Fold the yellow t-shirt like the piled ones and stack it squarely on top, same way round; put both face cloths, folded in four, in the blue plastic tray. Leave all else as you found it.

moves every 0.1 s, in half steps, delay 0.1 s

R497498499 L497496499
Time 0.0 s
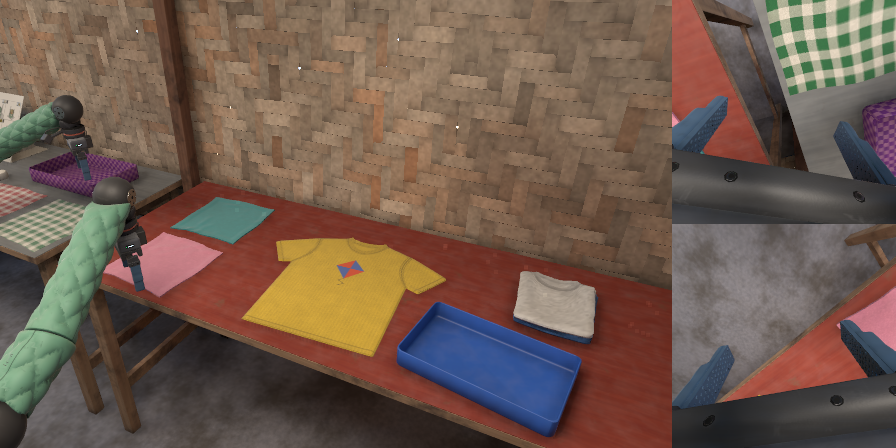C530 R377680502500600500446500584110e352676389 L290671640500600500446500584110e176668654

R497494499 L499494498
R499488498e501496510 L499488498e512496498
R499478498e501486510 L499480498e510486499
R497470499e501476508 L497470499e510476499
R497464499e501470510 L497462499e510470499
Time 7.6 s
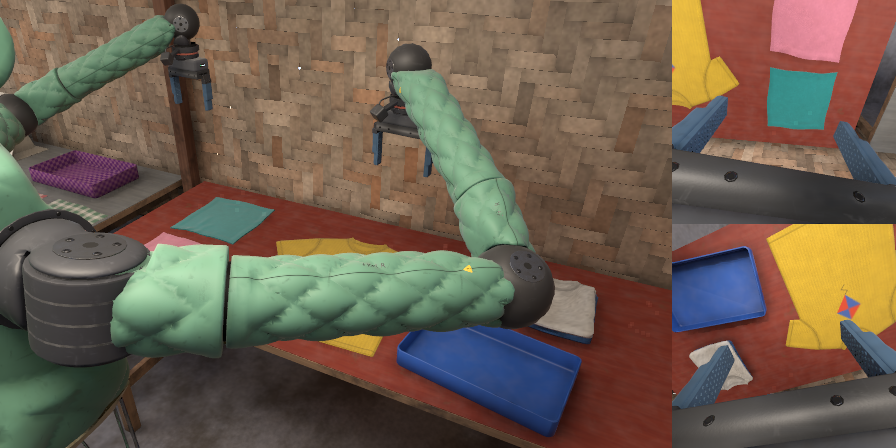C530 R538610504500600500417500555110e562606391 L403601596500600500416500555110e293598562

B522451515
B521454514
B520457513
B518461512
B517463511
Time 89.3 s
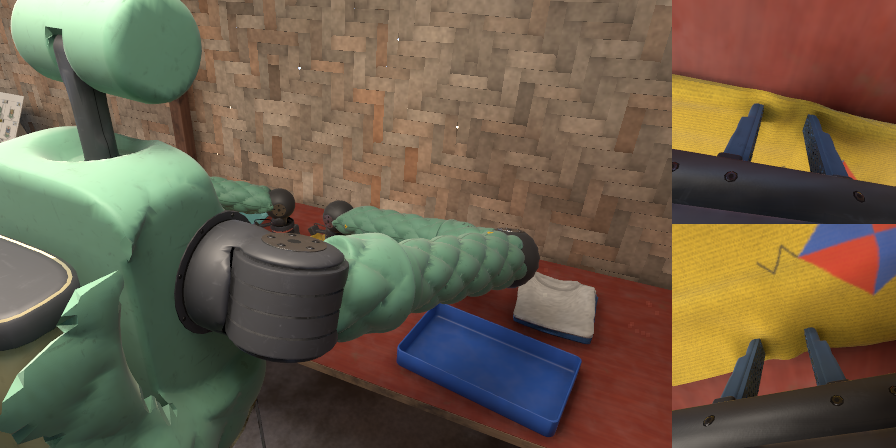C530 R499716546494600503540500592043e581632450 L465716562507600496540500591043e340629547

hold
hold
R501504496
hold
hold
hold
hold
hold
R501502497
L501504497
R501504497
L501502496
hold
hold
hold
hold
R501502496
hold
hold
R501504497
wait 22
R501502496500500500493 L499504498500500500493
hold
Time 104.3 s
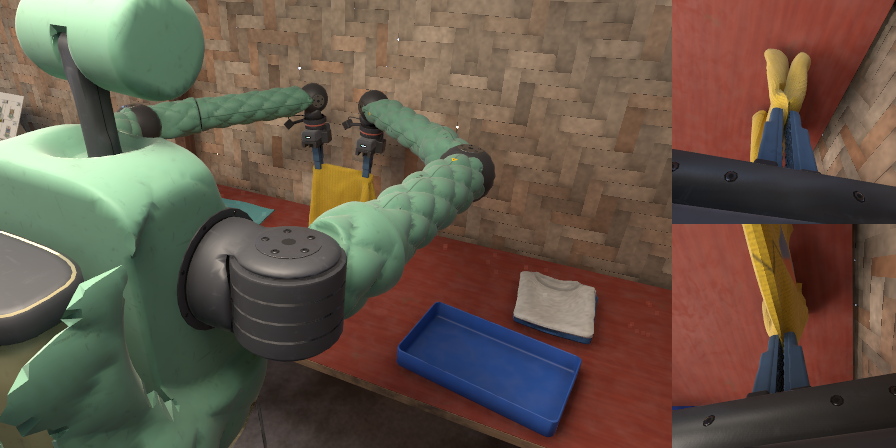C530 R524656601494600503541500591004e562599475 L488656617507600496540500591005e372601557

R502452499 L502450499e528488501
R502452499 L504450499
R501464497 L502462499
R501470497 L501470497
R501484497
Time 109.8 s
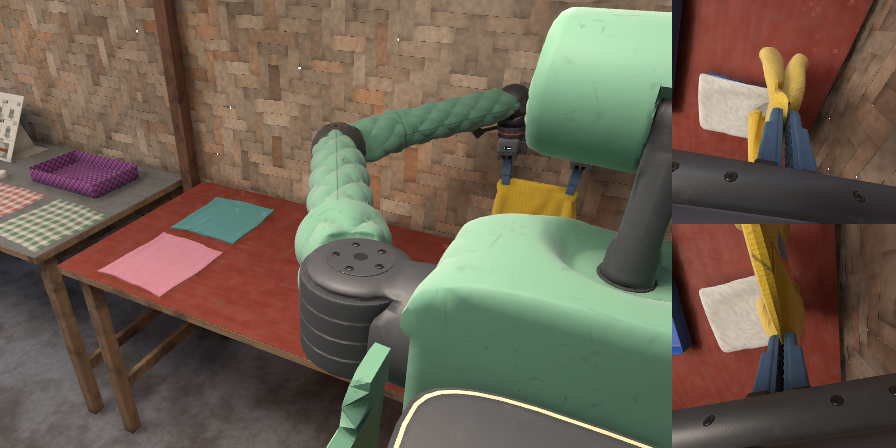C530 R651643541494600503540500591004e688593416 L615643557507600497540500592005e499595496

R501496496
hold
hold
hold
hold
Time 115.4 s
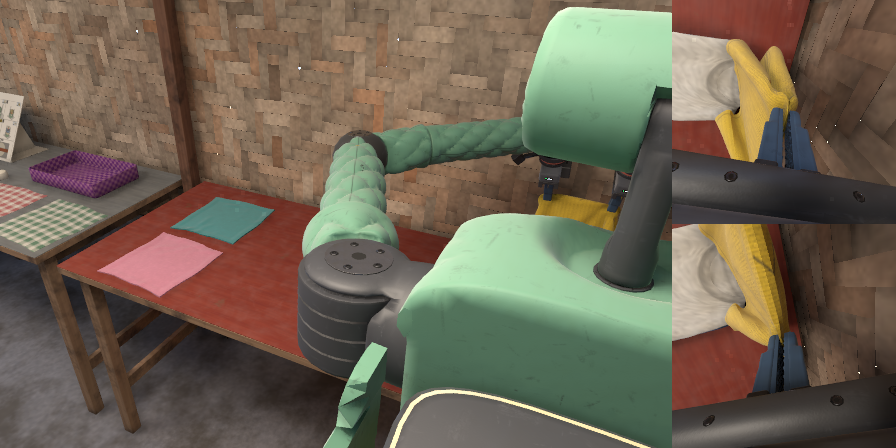C530 R679651535508594534541466585004e712599395 L643651552521594528540466585005e511599496

hold
hold
R499496498
hold
hold
hold
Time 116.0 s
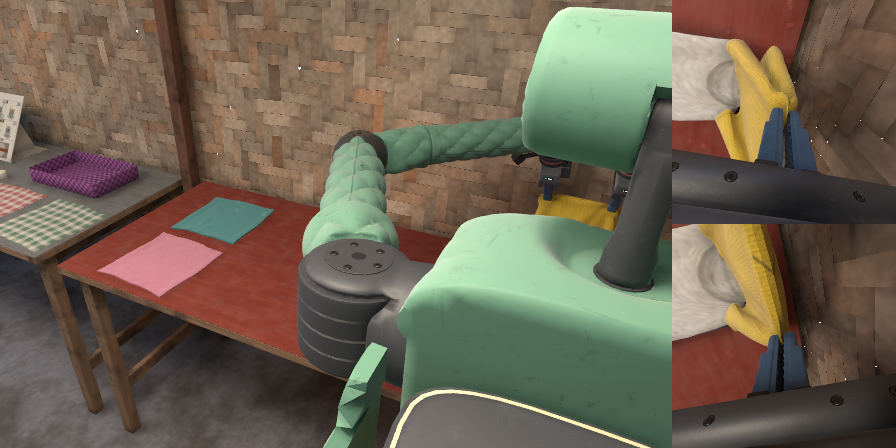C530 R679651535508594534541466585004e712599395 L643651552521594528540466585005e511599496

hold
R503502503504500499500 L503502503
R505510509 L506510511503498497500
R508516510505500496500 L508516510505498496500
R505516507507500495500 L504516505505500496500
R498512494508500497500 L497514492506500498500
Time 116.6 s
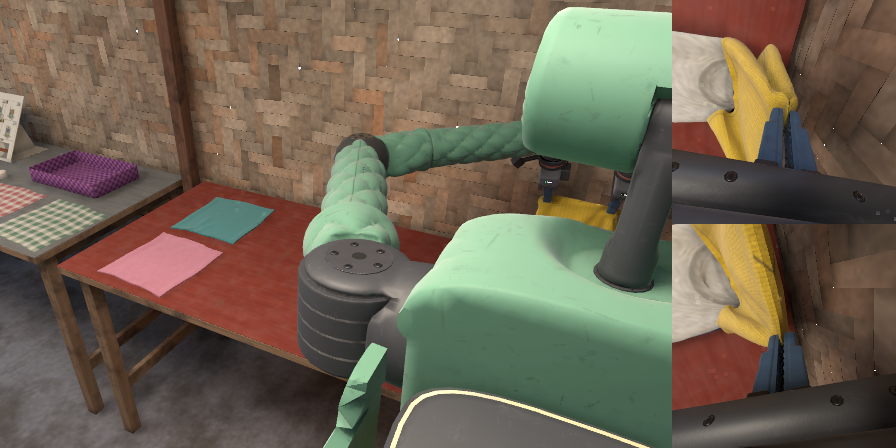C530 R680654538510593536541463584004e711600395 L645654554522593530538463585005e512601496

R491508480506502498500 L491510480506500498500
R487504469506500498500 L486506471506500498500
R484506465506500498500 L484506465505500496500
R484506467506500498500 L484508465505500496500
R483510470 L487510469504500499500e496508499
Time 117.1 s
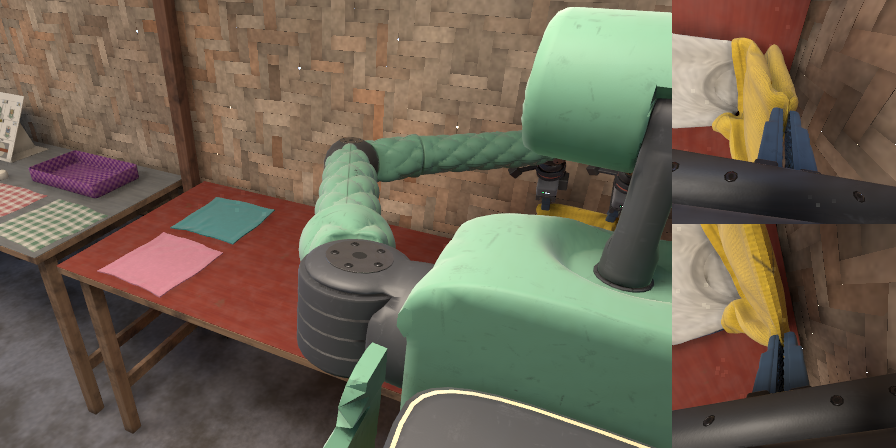C530 R677657532512590541540458581004e715602390 L642657548524591535537458583005e506603496

R488510470501500497500 L486508473
R488510470501500497500 L488506472502500499500
R488510470504500499500 L487510469
R486510471 L488508470504500499500
R486508471502500499500 L486508471
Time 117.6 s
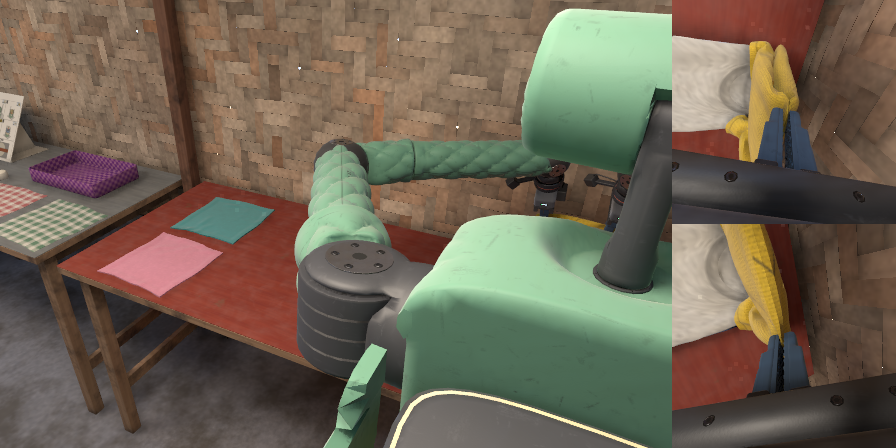C530 R674661525513589543540455580004e719604385 L639661541525590536537456582005e501604496

R486508471502500499500 L486508471504500499500
R486508471504500499500 L486508471
R488508472 L488510472501500497500
R490506478 L490508476
R492504484 L492504484502500499500
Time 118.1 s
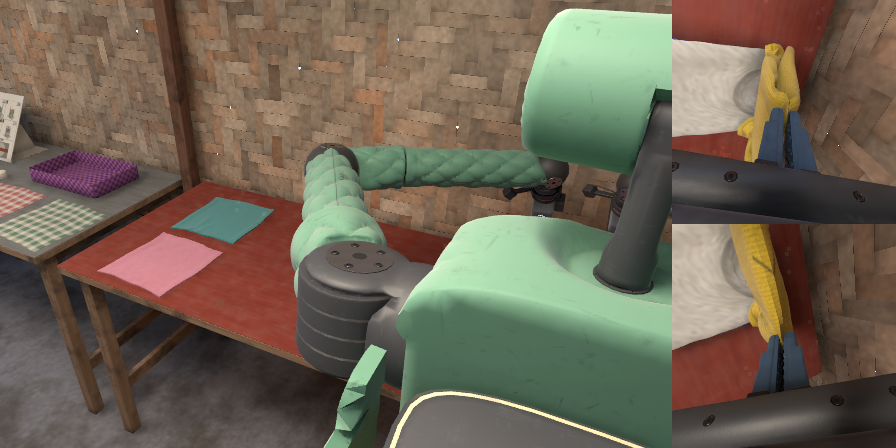C530 R671664518514588545539453579004e722606381 L635664534526588539536454581005e496606495

R495500491
R498498494502500499500 L498498494
hold
hold
hold
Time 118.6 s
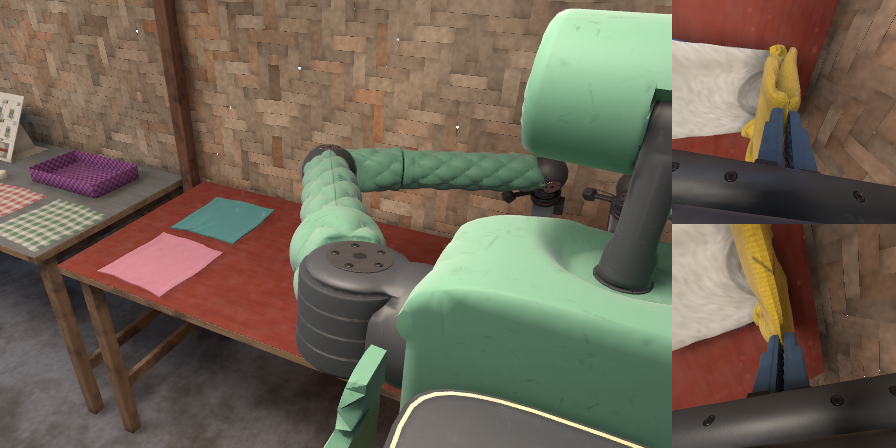C530 R670664516514588546539453579004e723607380 L635664533526588539536453581005e495607495

hold
L499496498
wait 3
R495498493 L497498492
R493500486 L493500486502500499500
R488502477502502499500 L488502477
R486502471 L486502471504500499500
R485504469501500497500 L486504471e497506499
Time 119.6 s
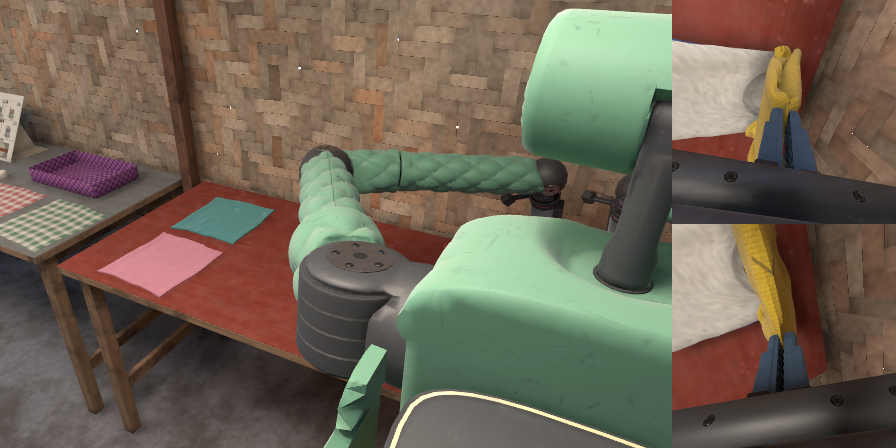C530 R668665513514588546540452578004e723607378 L633665530526588540536453580005e493608495

R488506470503500497500 L486506471502500499500
R486508471 L488506472502500499500
R486508473 L488508470502500499500
R486508473 L488508470
R486508473502500499500e502506495 L486510473502500499500
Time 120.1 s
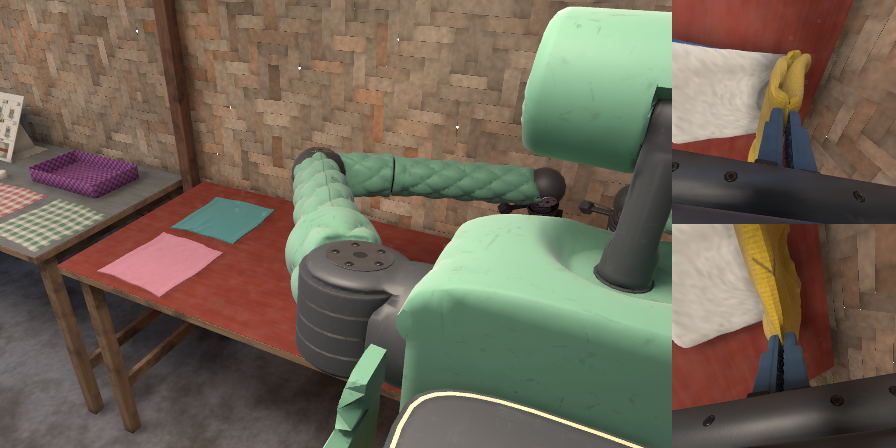C530 R665667506516587547539450578004e725608375 L630667523527587542536451579005e489608495

R486510471 L486512473
R486510473 L486510473
R486512473 L486510473
R489514474 L486512473
R489514474 L489516474
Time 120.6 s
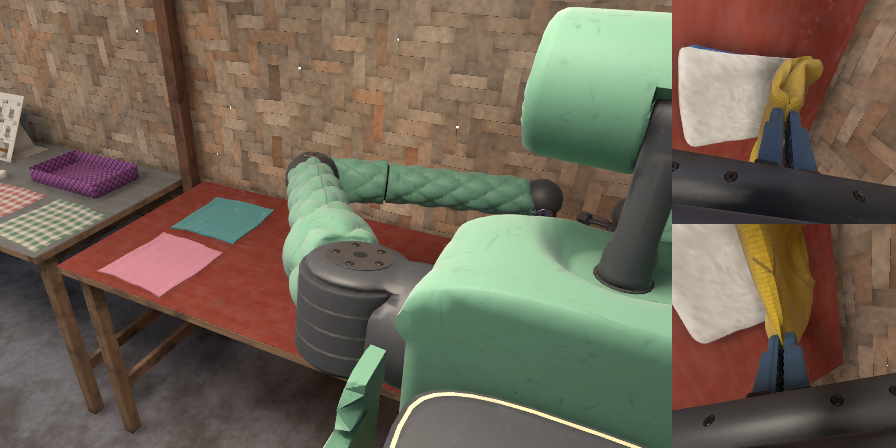C530 R661671499516586548539450577004e727609372 L626671516527586542536450579005e486611494

R489514474 L489516474
R490512478 L490512478
R493508486 L493506486
hold
L499498496
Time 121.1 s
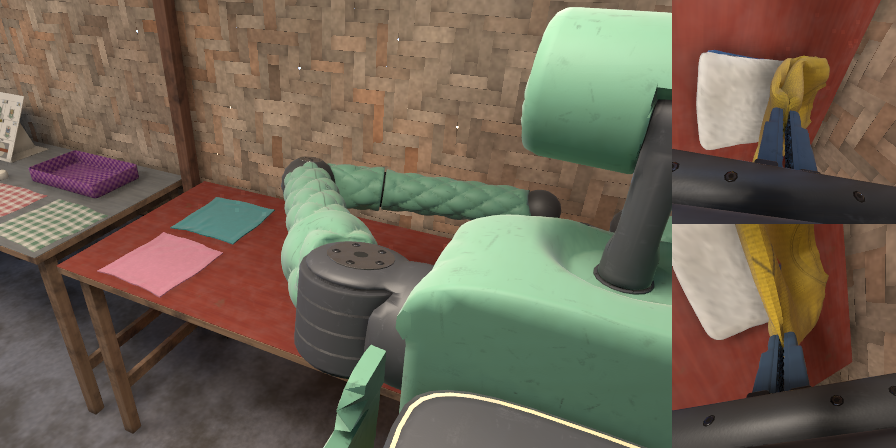C530 R659675494516586548539450577004e728612369 L624675511527586542536450579005e484613493

hold
hold
R499496496
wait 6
R498504494 L498504494e509502501
R495510491 L495512491
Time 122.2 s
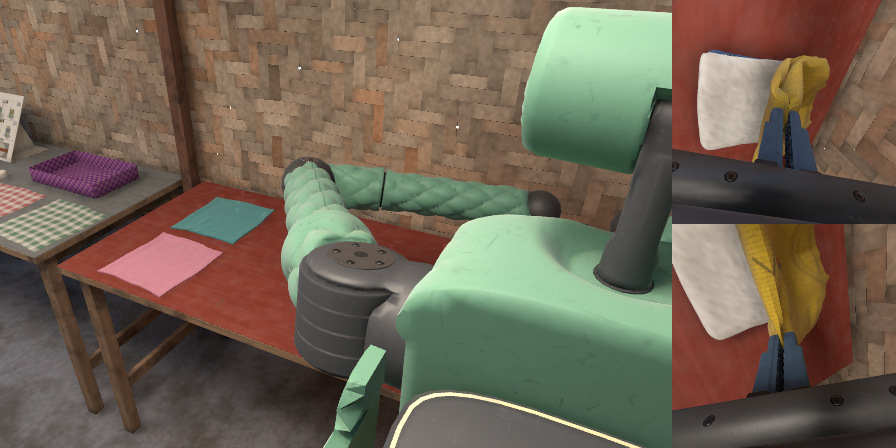C530 R659675494516586548539450577004e728612369 L624675511527587542536450579005e484613493

R494518487 L494518487
R493522486 L493524486
R494526483 L493526486
R494526483 L493526486
R493526486 L492526484501500497500
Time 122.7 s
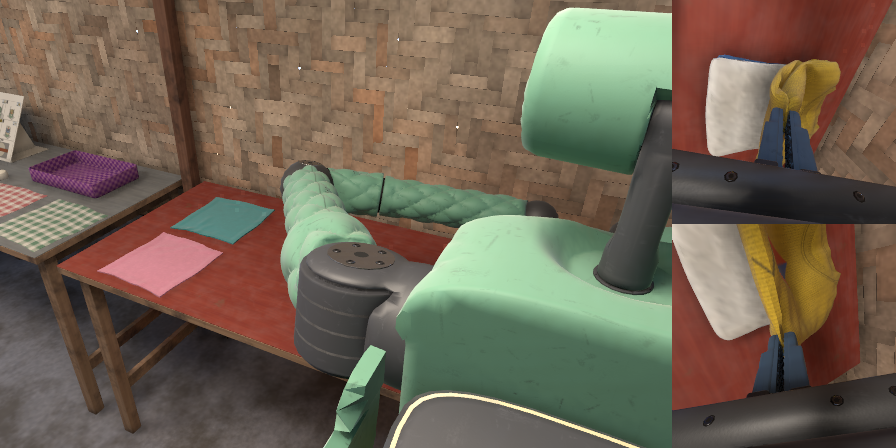C530 R658680492516586548539450577004e728615368 L623680508527586542536450579005e483616493

R493526486 L492526484
R493526486 L493524486
R492526484 L495526485
R492526484e496514501 L494528483
R495526485 L492526484
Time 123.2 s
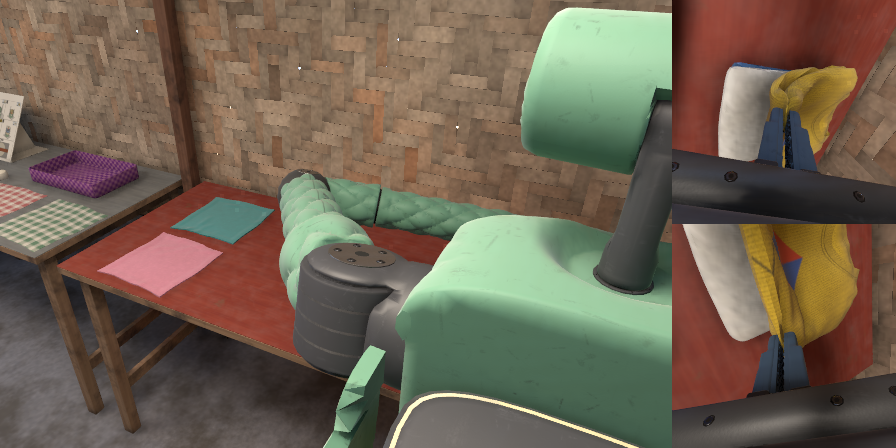C530 R656688488516586548539450577004e728620366 L621688505528586542535450579005e481620492

R495526485 L493524486
R492526484 L493528486
R493526486 L493528486e512514498
R494526487 L494526487
R494528489 L496526489
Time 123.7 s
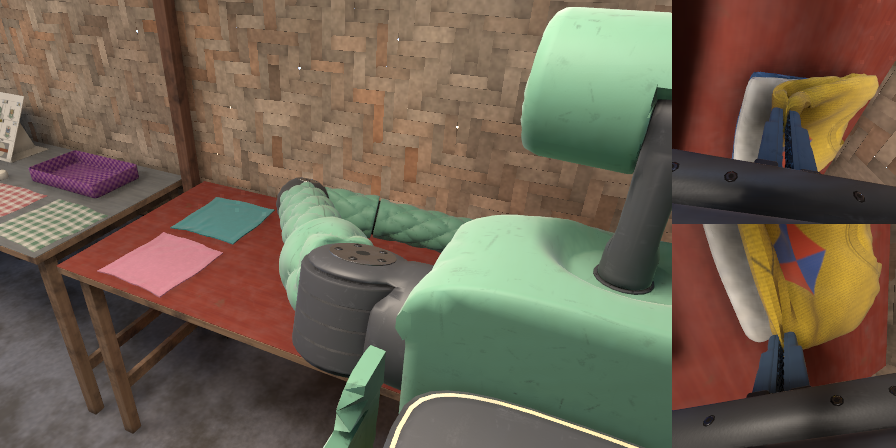C530 R655696485516586548539450577004e728623365 L619696501528586543535450579005e481624491

R494528489 L496528489
R497522491 L497520491
R497514492 L495514493
hold
hold
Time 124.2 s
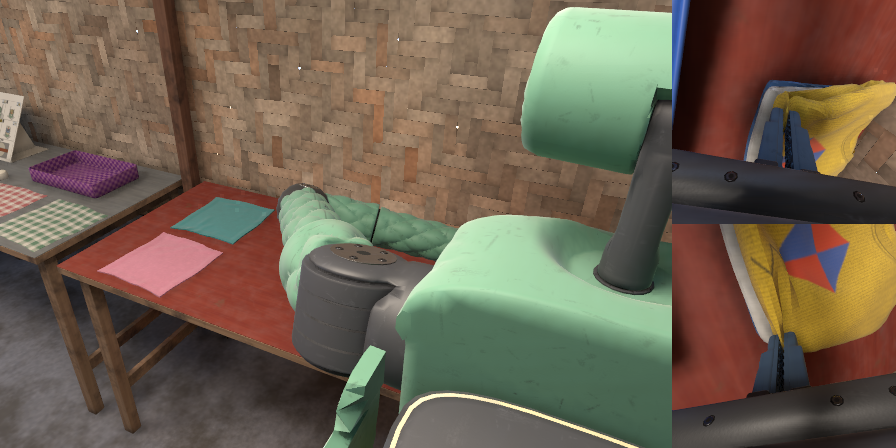C530 R654702482516586548539450577004e727627364 L619702499528586542535450579005e481627490

L499498498
R499498498
hold
hold
L498498501
hold
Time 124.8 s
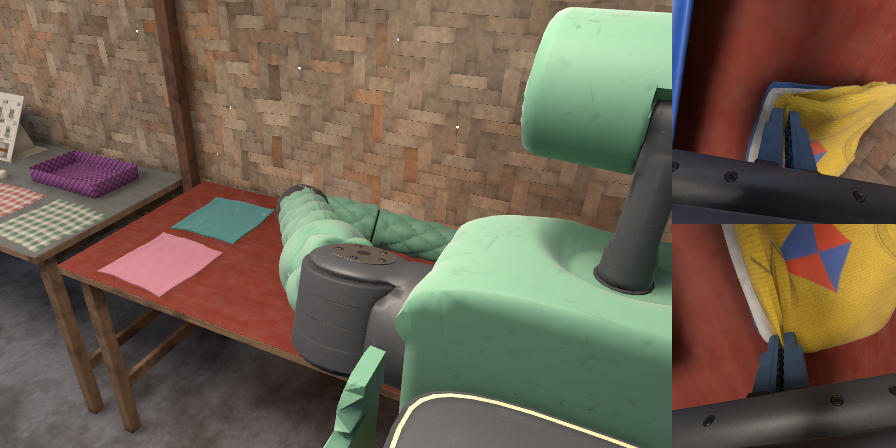C530 R654703482516586548539450577004e727627364 L619703499528586542535450579005e481628490

hold
hold
R499494496500500500519 L499496498500500500517
R498492494 L499494496
R498490494 L497490497
R498490494 L496490495
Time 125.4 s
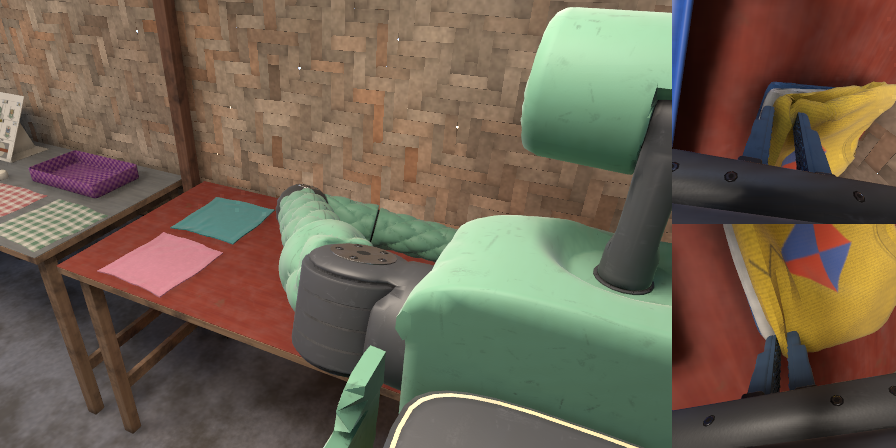C530 R653702482516586548539450577020e727627364 L618703499528586542535450579022e480628490

R498488494 L497488492
R497486492 L497486491
R497482491 L494480489
R495476487 L492476488
R492472484e504486501 L491472486
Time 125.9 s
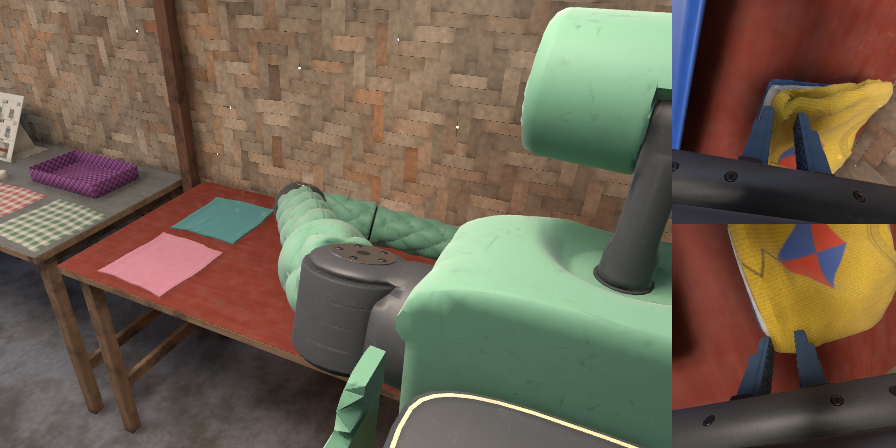C530 R653699480516586548539450577023e728626363 L617699497528586542535450579022e479626490

R494470483 L490470484
R496480489 L494480489
hold
hold
hold
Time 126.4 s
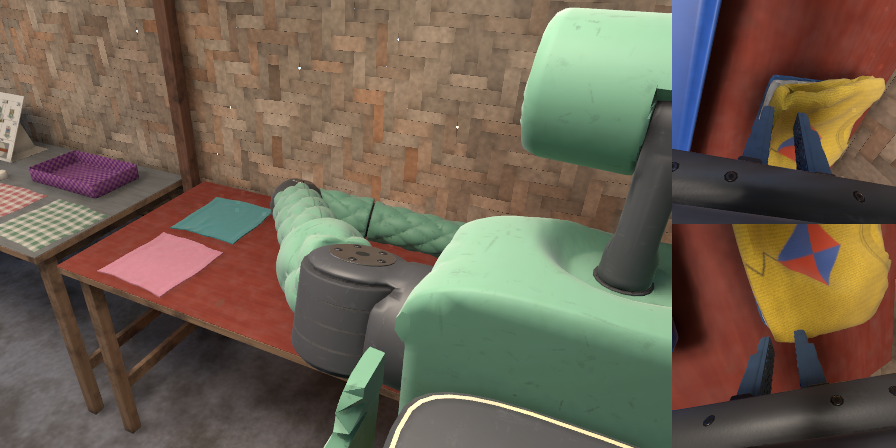C530 R652695478516586548539450577023e729623362 L616695495528586542535450579022e478625490

R499496498 L499496498
hold
hold
R497496499 L499496496
hold
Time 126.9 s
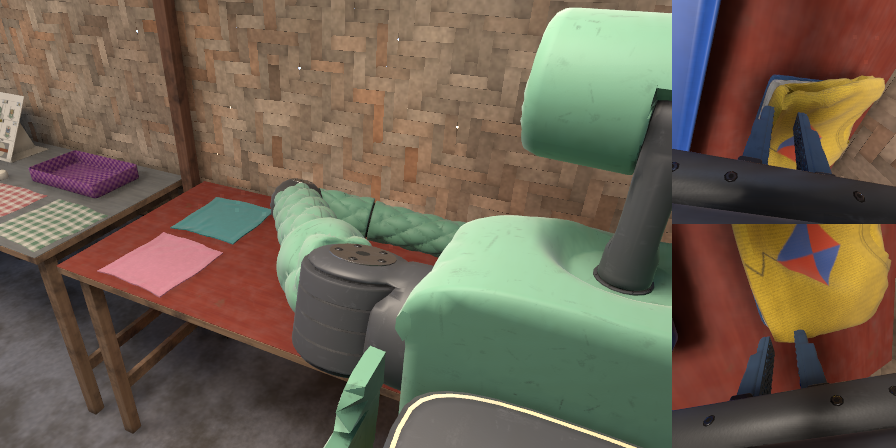C530 R652695478516586548539450577023e729623362 L616695495528586542535450579022e478625490

L499496498
hold
hold
R501474496495500504518 L494474502495500504518
R502450495487498506500 L489450506487500506500e505462509
R503426497482498508500 L487424511482500510500e502446512
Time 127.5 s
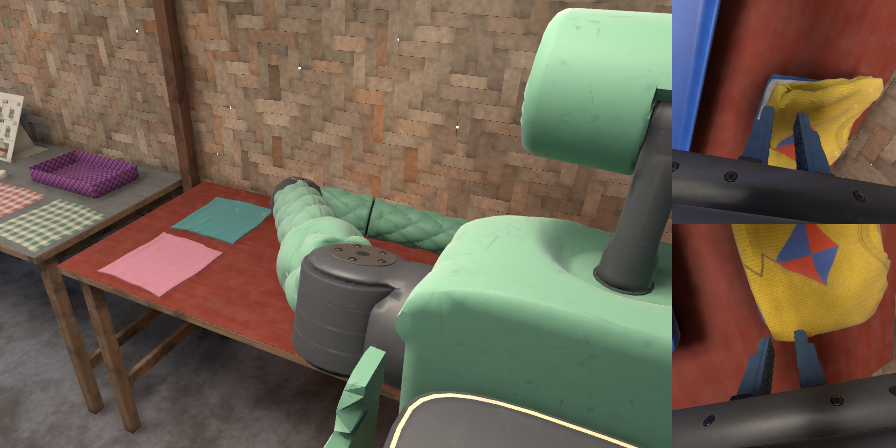C530 R652692478514588546540453579023e730622362 L615692496527588540536452580025e478624490

R503420497480498509500 L483418512479500512500
R502422499481490507500 L484424516480496509500
R500436500484480503500 L488440519486492507500
R499442503488472502500 L489448518491490503500
R501446504492470501500 L489452518492488503500
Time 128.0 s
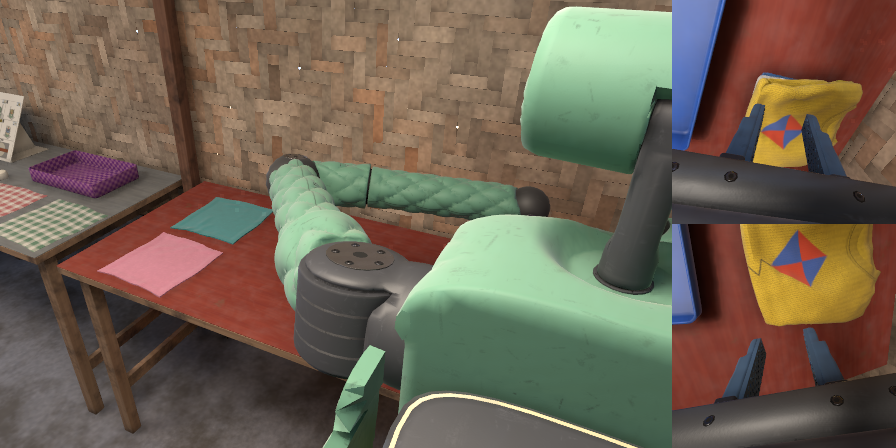C530 R653674478506594532533468589041e731610364 L612674500519594527536468588040e476611492

R501446504492468501500 L488452521492486503500
R501446504491468499500 L490452520492486503500
R499448504491468499500 L491456518494486502500
R499450504491470499500e493472517 L491460518494486502500e510480505
R500452506491468499500 L490458520492486503500e517480505
